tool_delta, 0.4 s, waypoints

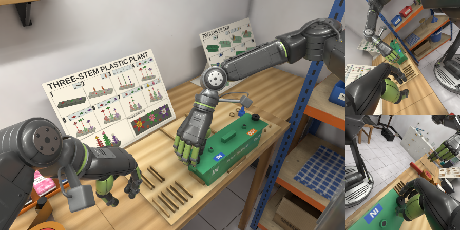R 70 498 472, 1 100 0, -52 0 -86, 33, tips 15 23 124, 21 71 125, 4 71 125, -12 72 121, -28 74 109. L -101 413 284, 1 100 0, -73 0 -68, 20, tips 15 -30 124, 24 -64 126, 6 -65 126, -10 -40 66, -21 -39 60. Base. Camera 614, 0 60 80, 100 0 0

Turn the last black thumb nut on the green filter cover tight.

R499501500500500393499t500500500i500500500r500500500l500499500 L500501500500500500499t500500500i500501500m500500500r500500500l500500500 B500500500
